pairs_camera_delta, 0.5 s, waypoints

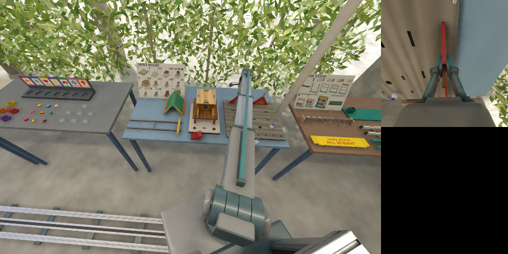R 411 -254 1261, 0 62 79, 7 -79 61, 7. Base. Camera 909, 0 -61 -79

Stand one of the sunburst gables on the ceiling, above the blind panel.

position x=-21 y=-86 z=-117 rotation rx=+0.1 ry=+0.0 rz=+0.0 grip=-7 | base forward=+0 left=+0 turn_left=+0.0
